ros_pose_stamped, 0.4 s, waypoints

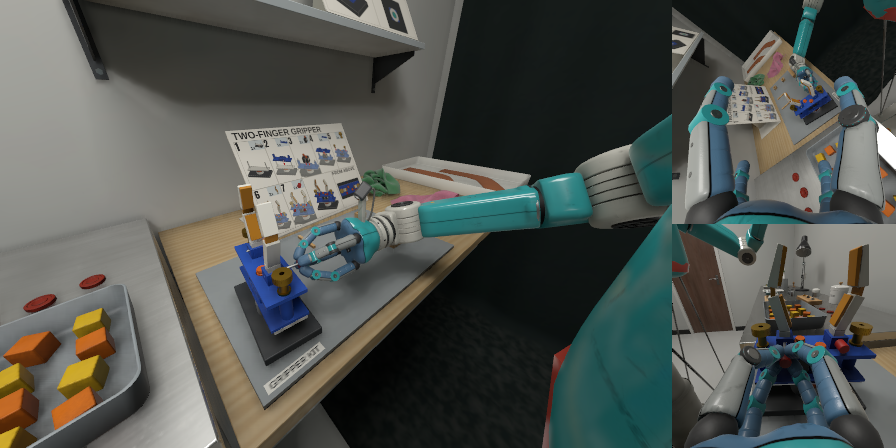R 372 -205 980, 16 99 -3, 69 -13 -71, 7, tips 0 -8 123, 10 0 123, 0 12 123, -10 0 123. L 418 93 1265, 1 -89 -46, -100 -1 0, 126, tips 0 73 123, 73 0 123, 0 -73 123, -73 0 123. Base. Head -42 28. Camera 144 -61 1184, 66 -59 -47, -67 -74 0
right_pose: {position: {x: 0.3724, y: -0.2046, z: 0.9801}, orientation: {x: -0.681, y: -0.220, z: -0.316, w: 0.622}}
right_gripper: {position: 0.0068}
right_thumb: {thumb_x: 0.0000, thumb_y: -0.0083, thumb_z: 0.1231}
right_index: {index_x: 0.0098, index_y: 0.0000, index_z: 0.1232}
right_middle: {middle_x: 0.0000, middle_y: 0.0119, middle_z: 0.1227}
right_ring: {ring_x: -0.0102, ring_y: 0.0000, ring_z: 0.1227}
left_pose: {position: {x: 0.4185, y: 0.0925, z: 1.2654}, orientation: {x: 0.605, y: -0.602, z: 0.369, w: 0.367}}
left_gripper: {position: 0.1261}
left_thumb: {thumb_x: 0.0000, thumb_y: 0.0727, thumb_z: 0.1231}
left_index: {index_x: 0.0728, index_y: 0.0000, index_z: 0.1231}
left_middle: {middle_x: 0.0000, middle_y: -0.0728, middle_z: 0.1231}
left_ring: {ring_x: -0.0728, ring_y: 0.0000, ring_z: 0.1231}
base: {forward: 0.0000, left: 0.0000, turn_left: 0.000}
head: {pan: -0.733, tilt: 0.487}

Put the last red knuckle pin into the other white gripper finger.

right_pose: {position: {x: 0.3735, y: -0.1999, z: 0.9799}, orientation: {x: -0.683, y: -0.220, z: -0.316, w: 0.621}}
right_gripper: {position: 0.0000}
right_thumb: {thumb_x: 0.0000, thumb_y: 0.0069, thumb_z: 0.1140}
right_index: {index_x: -0.0142, index_y: 0.0020, index_z: 0.1062}
right_middle: {middle_x: 0.0010, middle_y: -0.0129, middle_z: 0.1050}
right_ring: {ring_x: 0.0119, ring_y: 0.0020, ring_z: 0.1076}
left_pose: {position: {x: 0.4186, y: 0.0925, z: 1.2653}, orientation: {x: 0.605, y: -0.602, z: 0.369, w: 0.367}}
base: {forward: 0.0001, left: 0.0000, turn_left: 0.000}
